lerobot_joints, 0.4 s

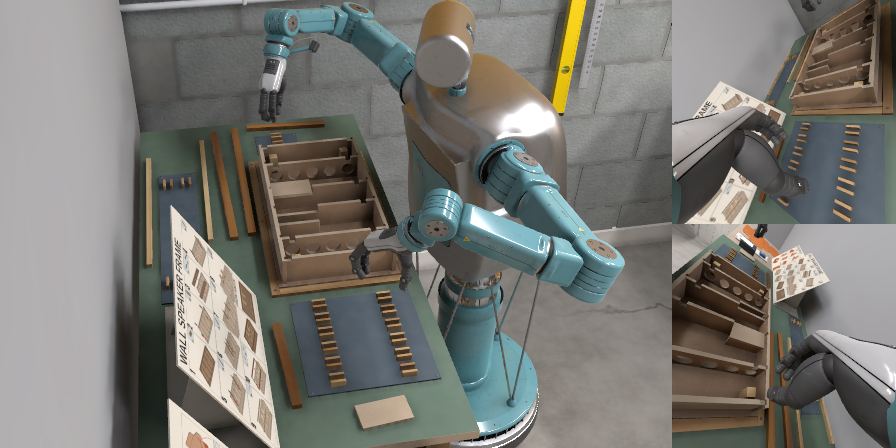R joints 146 88 -114 119 113 -72 -18, 424 -331 171, 0 0 -100, 64 77 0, 22, tips 15 28 125, 21 65 126, 4 65 125. L joints 124 88 -90 120 112 -73 -16, 420 330 172, 0 0 -100, -64 77 0, 66, tips 15 -7 125, 21 -87 126, 4 -87 125. Torso joints 217. Base. Camera 935 1388 1197, -29 -74 -61, -93 36 1
{"right_j1.pos": 146.4, "right_j2.pos": 87.6, "right_j3.pos": -113.6, "right_j4.pos": 119.0, "right_j5.pos": 113.0, "right_j6.pos": -71.6, "right_j7.pos": -17.6, "right_grip.pos": 23, "right_thumb_x.pos": 15.3, "right_thumb_y.pos": 28.0, "right_thumb_z.pos": 124.6, "right_index_x.pos": 21.1, "right_index_y.pos": 65.0, "right_index_z.pos": 125.7, "right_middle_x.pos": 3.7, "right_middle_y.pos": 65.0, "right_middle_z.pos": 125.4, "left_j1.pos": 123.8, "left_j2.pos": 88.3, "left_j3.pos": -89.7, "left_j4.pos": 119.9, "left_j5.pos": 112.1, "left_j6.pos": -72.9, "left_j7.pos": -16.3, "left_grip.pos": 68, "left_thumb_x.pos": 15.1, "left_thumb_y.pos": -6.8, "left_thumb_z.pos": 124.6, "left_index_x.pos": 21.1, "left_index_y.pos": -87.2, "left_index_z.pos": 125.5, "left_middle_x.pos": 4.1, "left_middle_y.pos": -87.4, "left_middle_z.pos": 125.1, "t1.pos": 216.6, "forward.pos": 0.0, "left.pos": 0.0, "turn_left.pos": 0.0}

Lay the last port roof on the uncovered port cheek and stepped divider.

{"right_j1.pos": 146.6, "right_j2.pos": 88.1, "right_j3.pos": -113.4, "right_j4.pos": 118.9, "right_j5.pos": 113.1, "right_j6.pos": -72.1, "right_j7.pos": -18.0, "right_grip.pos": 23, "right_thumb_x.pos": 15.4, "right_thumb_y.pos": 28.0, "right_thumb_z.pos": 124.6, "right_index_x.pos": 21.1, "right_index_y.pos": 65.3, "right_index_z.pos": 125.7, "right_middle_x.pos": 3.7, "right_middle_y.pos": 65.2, "right_middle_z.pos": 125.4, "left_j1.pos": 124.0, "left_j2.pos": 88.3, "left_j3.pos": -89.5, "left_j4.pos": 120.4, "left_j5.pos": 112.0, "left_j6.pos": -73.0, "left_j7.pos": -15.8, "left_grip.pos": 69, "left_thumb_x.pos": 15.1, "left_thumb_y.pos": -6.6, "left_thumb_z.pos": 124.5, "left_index_x.pos": 21.0, "left_index_y.pos": -87.4, "left_index_z.pos": 125.5, "left_middle_x.pos": 4.1, "left_middle_y.pos": -87.6, "left_middle_z.pos": 125.1, "t1.pos": 216.8, "forward.pos": 37.0, "left.pos": 32.3, "turn_left.pos": 6.3}
